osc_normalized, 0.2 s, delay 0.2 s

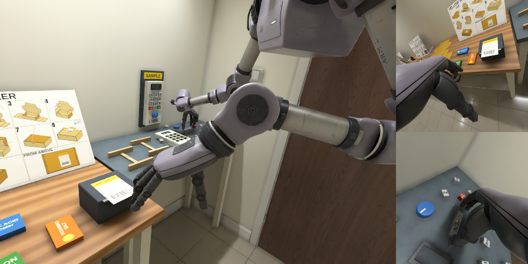R 292 -641 37, 0 0 -100, -51 -86 0, 81, tips 15 -1 125, 25 95 125, 5 95 125, -11 40 66, -27 38 59. L 260 300 188, 0 0 -100, -100 0 0, 96, tips 15 12 123, 26 -105 124, 5 -106 125, -16 -106 122, -40 -102 103. Base. Camera 233 633 443, -1 -95 -32, -99 -4 13

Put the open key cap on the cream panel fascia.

[0.001, 0.000, -0.038, 0.000, 0.000, 0.000, -0.63, 0.000, 0.013, 0.000, -0.003, -0.026, -0.002, 0.000, -0.022, 0.000, 0.000, 0.000, 0.000, 0.000, 0.000, 0.000, 0.000, 0.000, 0.000, 0.000, 0.000, 0.000, -1.00, 0.000, 0.000, 0.000, 0.000, 0.000, 0.000, 0.000, 0.000, 0.000, 0.000, 0.000, 0.000, 0.000, 0.000, 0.000, 0.000, 0.000, 0.000]
